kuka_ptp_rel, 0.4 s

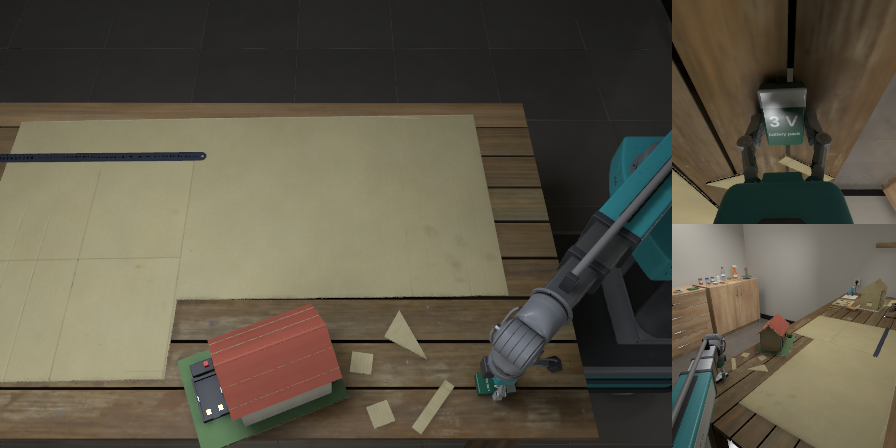R joints -46 73 78 0 -90 43, 490 451 16, 0 0 -100, -5 100 0, 43. Torso joints 471. Camera 813 880 1233, 0 -55 -83, -100 0 0

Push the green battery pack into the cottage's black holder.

PTP_REL {A1 0.02, A2 0.2, A3 0.1, A4 0.10, A5 -0.13, A6 39.77}
GRIP(33.7)
